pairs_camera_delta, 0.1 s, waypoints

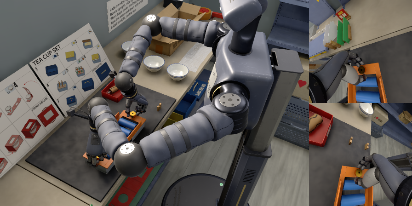R -97 45 1378, -23 81 53, 75 -20 63, 32, tips 15 23 124, 24 70 125, 6 71 125, -10 40 66, -21 39 60. L -228 206 1199, 0 54 84, 11 -84 53, 32, tips 15 -23 125, 24 -71 126, 6 -70 126, -10 -40 66, -21 -39 60. Base. Camera 1055, 3 -74 -68

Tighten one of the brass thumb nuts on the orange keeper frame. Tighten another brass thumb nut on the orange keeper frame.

R: position x=-1 y=+3 z=+3 rotation rx=+2.8 ry=-16.2 rz=-16.9 grip=-1 thumb thumb_x=-1 thumb_y=+0 thumb_z=+0 index index_x=+0 index_y=-1 index_z=+0 middle middle_x=+0 middle_y=+0 middle_z=+0 ring ring_x=+0 ring_y=+0 ring_z=-1 little little_x=+0 little_y=+0 little_z=+0 | L: position x=+0 y=+2 z=+3 rotation rx=-1.8 ry=-17.1 rz=-16.2 grip=-1 thumb thumb_x=+0 thumb_y=-1 thumb_z=-1 index index_x=+0 index_y=+0 index_z=+0 middle middle_x=+0 middle_y=+1 middle_z=+0 ring ring_x=+0 ring_y=+0 ring_z=+0 little little_x=+0 little_y=+0 little_z=-1 | base forward=+0 left=+0 turn_left=+0.0
